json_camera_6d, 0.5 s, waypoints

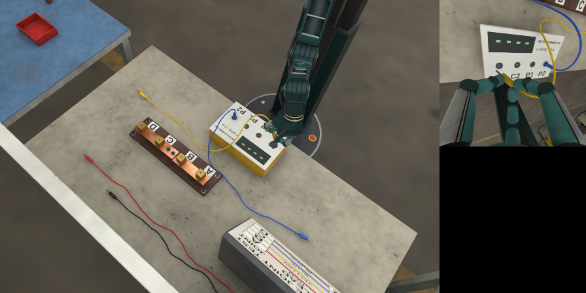R 190 -54 1199, -24 17 96, -38 -92 7, 13, tips 0 -25 152, 9 5 149, -9 5 150. Base. Camera 1228, 4 -46 -89
{"arm": {"position": [0.190, -0.054, 1.199], "rotation": [-0.892, 0.350, -0.287, -0.383, -0.921, 0.069], "gripper": 0.013, "thumb": [0.000, -0.025, 0.152], "index": [0.009, 0.005, 0.149], "middle": [-0.009, 0.005, 0.150]}, "base": [0.000, 0.000, 0.000]}

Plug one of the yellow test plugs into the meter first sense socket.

{"arm": {"position": [0.131, -0.099, 1.235], "rotation": [-0.977, 0.155, -0.148, -0.136, -0.982, -0.127], "gripper": 0.000, "thumb": [0.000, -0.025, 0.153], "index": [-0.001, 0.001, 0.144], "middle": [0.002, 0.000, 0.143]}, "base": [0.000, 0.000, 0.000]}
